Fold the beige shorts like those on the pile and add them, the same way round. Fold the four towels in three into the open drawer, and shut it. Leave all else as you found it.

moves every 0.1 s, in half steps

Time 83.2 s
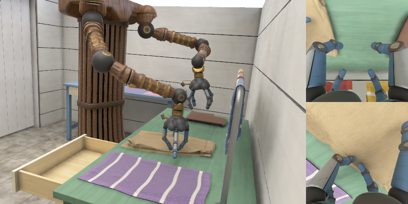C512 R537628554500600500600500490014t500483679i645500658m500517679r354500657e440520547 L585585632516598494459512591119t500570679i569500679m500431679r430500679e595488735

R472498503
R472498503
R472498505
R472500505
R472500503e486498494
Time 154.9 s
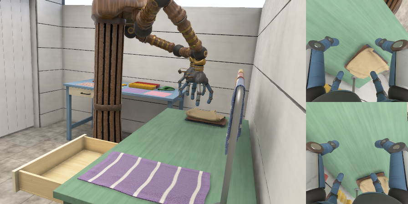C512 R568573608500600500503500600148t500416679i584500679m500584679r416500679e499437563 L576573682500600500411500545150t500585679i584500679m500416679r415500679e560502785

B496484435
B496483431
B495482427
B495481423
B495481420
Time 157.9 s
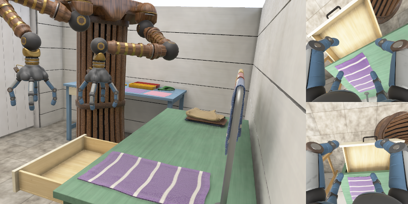C512 R362573534500600500594500534148t500416679i584500679m500584679r416500679e295437581 L434573553500600500509500600150t500585679i584500679m500416679r415500679e524502607

hold
hold
hold
R512506505 L516502497498504501500t500494500i496500500m500505500r505500500
R523514507 L532506488498508501500t500488500i490500500m500511500r511500500
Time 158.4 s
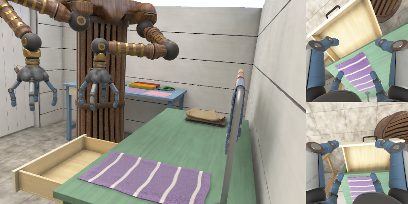C512 R363574534500600500594500534148t500416679i584500679m500584679r416500679e295438581 L436573552500600499512501599145t500582679i583500679m500417679r417500679e525502607

R532518509 L543508482498512501500t500488500i489500500m500511500r512500500
R534520508500498500500 L544510481497512499500i489500500m500512500r512500500
R537524509 L548512480497514499500t500496500i489500500m500512500r512500500
R537528511 L550514478497514499500t500497500i488500500m500512500r512500500e521494508
R538530513 L551514477497516499500t500494500i488500500m500512500r512500500e521494508
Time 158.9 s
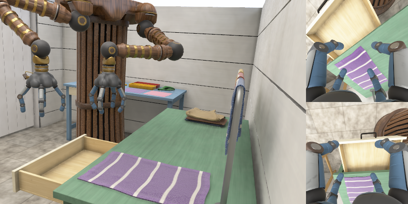C512 R373581536500600500594500535148t500416679i584500679m500584679r416500679e298446573 L449577546500600498524502597116t500571679i566500679m500435679r436500679e532502610

R536532514500498500500 L553516476496518499500t500490500i488500500m500512500r512500500e522498510
R537534516 L553518476496518499500t500488500i489500500m500511500r511500500e520500510
R537536516498498501500 L555520476496518499500t500488500i494500500m500506500r505500500e518500509
R537540516 L551522475496518499500t500499499i497500499m500502499
R535542516500498500500 L550522473496518499500t500495499i491500498m500509498r509500498
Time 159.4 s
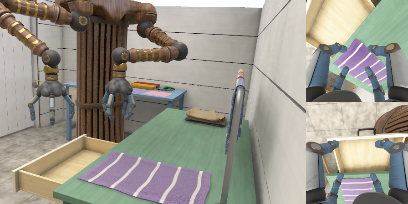C512 R383592539500600500593500536148t500416679i584500679m500584679r416500679e303457565 L463583538500600494541505591092t500558679i554500679m500447679r446500679e539502613

R531544517 L550524473496520499500t500497500i498500500m500501500r502500500
R529546518500498500500 L549526476496520499500
R528548521 L547528476496520499500t500499500i501500500m500499500r499500500e508504506
R527548519497498499500 L543530476496522499500t500498500i501500500m500499500r498500500e503502503
R524550517 L541530476496522499500t500498500m500499500
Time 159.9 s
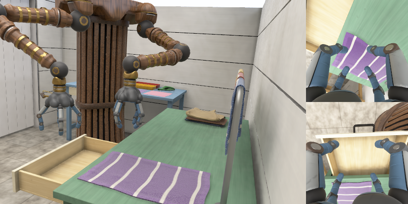C512 R390604543500600500593500538148t500416679i584500679m500584679r416500679e307471559 L475590531499600492557507582085t500554679i551500679m500449678r449500678e542503616

R521552519500498500500 L539532477496520499500
R521554519e524548482 L535534478496520499500
R518554517500498500500 L533534479496520499500
R516554516 L529534480494520500500
R511554515498498501500e507570510 L525532481494520500500
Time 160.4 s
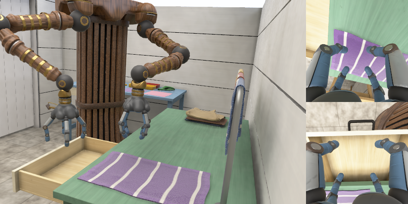C512 R395621547500600501592500539148t500416679i584500679m500584679r416500679e313486556 L485601523497599488573510567085t500552679i552500679m500448679r448500679e542507617

R509554514e496582527 L520534485495518497500
R508554512e502570520 L516534484495518497500
R507552510499498498500e513548506 L514532485496518499500
R507550508e517540501 L515532487496516499500
R505548509498498501500e517538501 L513534487496516499500
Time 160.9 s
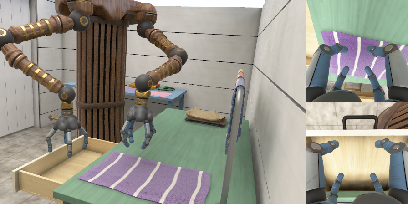C512 R397636549500600500591499541148t500416679i584500679m500584679r416500679e314502560 L489611518496599486584511554085t500552679i552500679m500448679r448500679e539510617

R504546507e516540503 L510532491496516499500
R502544506e506548519 L506526492496514499500
R500540506500498500500e500556532 L504524492497512499500
R501536504e504546524 L504522492498510501500
R501530502 L503520495498510501500
